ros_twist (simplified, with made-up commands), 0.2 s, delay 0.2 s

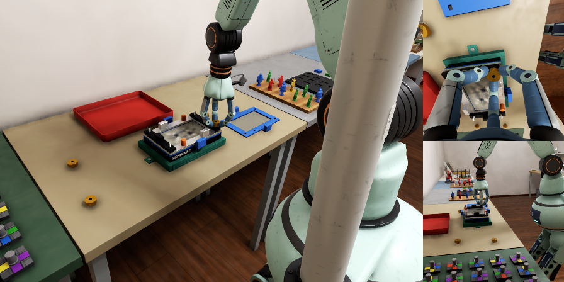R 381 -84 79, 0 0 -100, -78 62 0, 20, tips 0 -18 146, 16 9 146, -15 9 146. Base. Camera -133 478 509, 57 -61 -55, -69 -72 8

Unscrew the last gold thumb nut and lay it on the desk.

twist: {linear: {x: -0.001, y: -0.003, z: 0.000}, angular: {x: 0.00, y: 0.00, z: 0.03}}
gripper: {position: 0.005}
thumb: {thumb_x: 0.000, thumb_y: 0.000, thumb_z: 0.000}
index: {index_x: 0.007, index_y: 0.004, index_z: 0.005}
middle: {middle_x: -0.010, middle_y: 0.010, middle_z: 0.009}
cmd_vel: {linear: {x: 0.000, y: 0.000}, angular: {z: 0.00}}
